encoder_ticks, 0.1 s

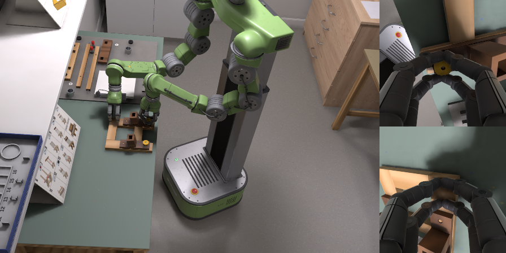R joints -1 -5 40 74 160 120 -99, 539 -101 33, 18 37 -91, -41 -82 -41, 0, tips 18 -8 145, 18 4 145, -18 6 144, -18 -7 146. L joints -35 -23 61 75 126 139 -59, 396 -20 51, 8 -4 -100, 76 -64 8, 0, tips 19 6 146, 18 -5 145, -18 -4 145, -18 3 144. Torso joints 692. Base. Camera 945 1208 1579, -36 -55 -76, -89 44 10
2039,1994,2505,2891,3873,3416,923,0,18,-8,145,18,4,145,-18,6,144,-18,-7,146,1650,1787,2742,2905,3482,3630,1380,0,19,6,146,18,-5,145,-18,-4,145,-18,3,144,692,0,0,2048

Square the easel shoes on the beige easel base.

2039,1994,2502,2889,3876,3412,925,0,18,-6,144,18,4,145,-18,5,144,-18,-4,145,1651,1788,2744,2904,3480,3633,1378,0,18,-18,131,18,24,125,-18,25,124,-18,-25,125,692,0,0,2048
